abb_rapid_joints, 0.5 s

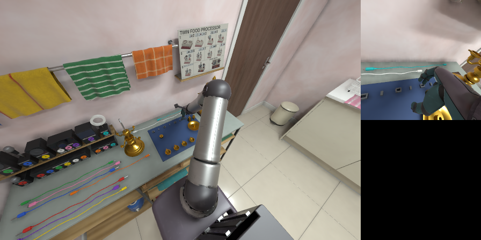R joints 44 53 18 91 -24 0 27, 610 -268 929, 16 22 -96, 81 -59 0, 56, tips 15 11 124, 24 82 126, 6 83 126, -10 40 66, -21 39 60. Torso joints 770. Base. Camera 11 111 1655, 58 -35 -74, -52 -86 0
MoveAbsJ [44.4,53.3,17.6,90.5,-24.4,-0.1,27.5], vmax, fine, tool0;
g_MoveTo 56.5;
Set_thumb [14.9,11.0,124.5];
Set_index [23.6,82.4,125.5];
Set_middle [6.0,82.6,125.6];
Set_ring [-9.9,40.4,65.7];
Set_little [-21.4,39.3,59.6];
Set_torso [770.3];
Set_base [0.0,0.0,0.0];

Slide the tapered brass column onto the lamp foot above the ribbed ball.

MoveAbsJ [47.5,62.0,15.4,79.7,-23.0,1.1,27.7], vmax, fine, tool0;
g_MoveTo 56.7;
Set_thumb [15.0,10.3,124.5];
Set_index [23.6,82.7,125.4];
Set_middle [5.9,82.5,125.7];
Set_ring [-9.9,40.4,65.6];
Set_little [-21.2,39.3,59.7];
Set_base [-0.1,0.0,0.0];
